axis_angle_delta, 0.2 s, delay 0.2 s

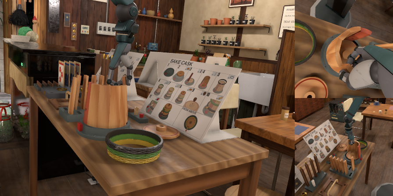R 547 206 186, 59 -11 -80, -78 15 -60, 6, tips 20 59 115, 23 80 99, 3 81 104. Base. Camera 360 -691 323, 26 94 -20, 96 -25 9

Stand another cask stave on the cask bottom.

position: 0.7 -0.2 -2.8; gripper: 0.0; thumb: 0.1 0.5 -0.3; index: 0.0 -0.1 0.0; middle: 0.0 -0.1 0.1
